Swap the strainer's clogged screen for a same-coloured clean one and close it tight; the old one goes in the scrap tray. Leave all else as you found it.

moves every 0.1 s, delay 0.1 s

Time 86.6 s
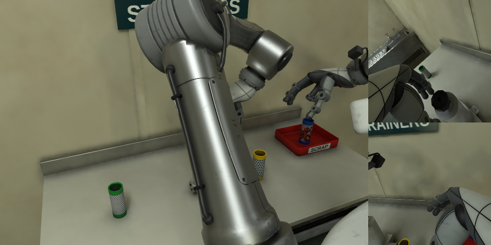C529 R572591428441580487478500598080t511503634i525599636m507599636r489543571e689582415 L519601411500600501598500520047t513481634i525417635m507418635r489457571e496524350

L486501534i501503500
L476501513i501507500m500504499e492506503
L480500485i500502500m500505499
L494498466m500501500
L511498467i500499500
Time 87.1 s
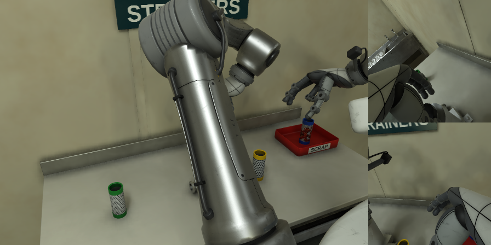C529 R572591429441580487478500598080t511503634i525599636m507599636r489543571e689582415 L513602418500600500598499521051t513485634i526418636m507418635r489457571e496527353

L524498483t501493500m500499500
L522499509
L505500535t500499500e517514525
L486501534
L476501512i500507499
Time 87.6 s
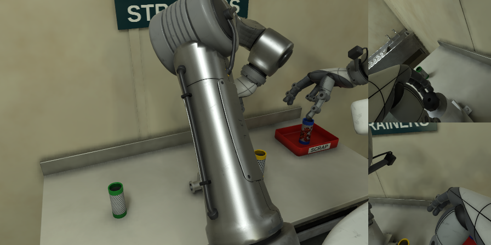C529 R572591429441580487478500598080t511503634i525599636m507599636r489543571e689582415 L519601420500600500598500521051t513481634i526415636m506412636r489457571e500527354

L480499485i500502500m500505499
L494498465m500501500
L511498467i500499500
L524499483e513494499
L521500509
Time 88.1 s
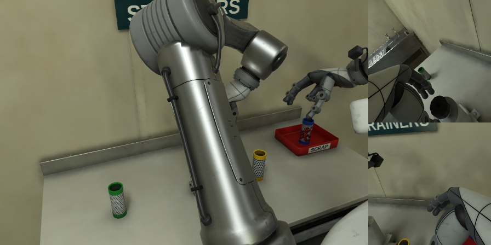C529 R572591428441580487478500598080t511503634i525599636m507599636r489543571e689582415 L516601411500600501598500520049t513482634i526418635m507417635r489457571e494525349

L505500535
L486500534i500503500
L475500513i500507500
L480499485i500502500m500504499
L494498465e488487479
